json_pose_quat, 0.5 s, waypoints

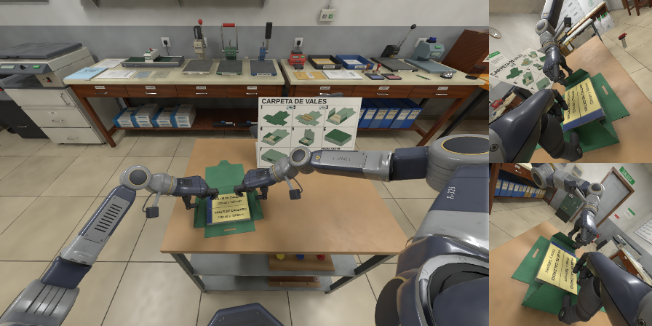R 477 -81 44, 4 22 -97, 17 96 23, 30, tips 16 16 107, 16 78 107, 6 43 74, -10 40 66, -22 39 59. L 477 75 43, 4 -23 -97, -17 96 -23, 30, tips 16 -15 107, 16 -78 108, 6 -44 74, -10 -40 66, -21 -39 60. Base. Camera 114 -12 584, 70 -10 -70, -14 -99 0
{"right": {"position": [0.477, -0.081, 0.044], "rotation": [0.010, 0.087, 0.990, 0.114], "gripper": 0.030, "thumb": [0.016, 0.016, 0.107], "index": [0.016, 0.078, 0.107], "middle": [0.006, 0.043, 0.074], "ring": [-0.010, 0.040, 0.066], "little": [-0.022, 0.039, 0.059]}, "left": {"position": [0.477, 0.075, 0.043], "rotation": [0.010, -0.085, 0.990, -0.115], "gripper": 0.030, "thumb": [0.016, -0.015, 0.107], "index": [0.016, -0.078, 0.108], "middle": [0.006, -0.044, 0.074], "ring": [-0.010, -0.040, 0.066], "little": [-0.021, -0.039, 0.060]}, "base": [0.000, 0.000, 0.000]}

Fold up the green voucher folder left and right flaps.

{"right": {"position": [0.477, -0.063, 0.037], "rotation": [0.019, 0.085, 0.971, 0.223], "thumb": [0.016, 0.016, 0.106], "index": [0.016, 0.077, 0.107], "little": [-0.021, 0.039, 0.060]}, "left": {"position": [0.477, 0.056, 0.036], "rotation": [0.020, -0.083, 0.972, -0.219], "thumb": [0.016, -0.016, 0.107], "index": [0.015, -0.077, 0.108], "middle": [0.007, -0.044, 0.075], "ring": [-0.010, -0.040, 0.067]}, "base": [0.000, 0.000, -0.001]}
